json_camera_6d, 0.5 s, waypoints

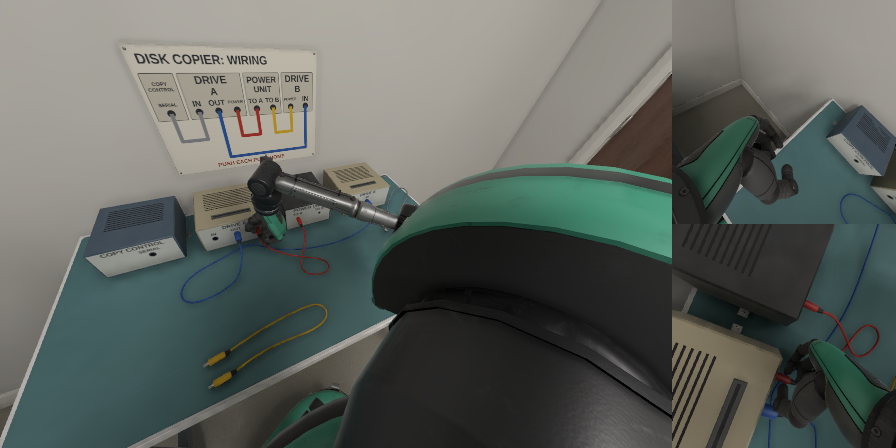R -223 32 626, -74 51 44, 65 36 67, 7, tips 17 33 106, 18 63 107, 7 45 62, -10 43 55, -23 42 50. L -518 159 252, 31 0 95, 93 -20 -31, 15, tips 17 -25 106, 17 -68 108, 6 -43 74, -10 -40 66, -21 -39 59. Base. Head -50 40. Camera 514, 8 -71 -70
{"right": {"position": [-0.223, 0.032, 0.626], "rotation": [-0.176, -0.781, 0.599, 0.651, 0.364, 0.666], "gripper": 0.007, "thumb": [0.017, 0.033, 0.106], "index": [0.018, 0.063, 0.107], "middle": [0.007, 0.045, 0.062], "ring": [-0.010, 0.043, 0.055], "little": [-0.023, 0.042, 0.050]}, "left": {"position": [-0.518, 0.159, 0.252], "rotation": [-0.186, -0.980, 0.066, 0.931, -0.197, -0.306], "gripper": 0.015, "thumb": [0.017, -0.025, 0.106], "index": [0.017, -0.068, 0.108], "middle": [0.006, -0.043, 0.074], "ring": [-0.010, -0.040, 0.066], "little": [-0.021, -0.039, 0.059]}, "base": [0.000, 0.000, 0.000], "head": [-0.866, 0.704]}

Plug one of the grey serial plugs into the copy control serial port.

{"right": {"position": [-0.196, 0.019, 0.608], "rotation": [-0.184, -0.781, 0.597, 0.650, 0.360, 0.670], "gripper": 0.008, "thumb": [0.017, 0.031, 0.106], "index": [0.018, 0.063, 0.108], "middle": [0.006, 0.043, 0.073], "ring": [-0.010, 0.040, 0.064], "little": [-0.021, 0.039, 0.058]}, "left": {"position": [-0.518, 0.159, 0.252], "rotation": [-0.186, -0.980, 0.066, 0.931, -0.197, -0.306], "gripper": 0.015, "thumb": [0.017, -0.024, 0.106], "index": [0.017, -0.068, 0.108], "middle": [0.006, -0.043, 0.074], "ring": [-0.010, -0.040, 0.066], "little": [-0.021, -0.040, 0.059]}, "base": [0.000, 0.000, 0.000], "head": [-0.865, 0.704]}
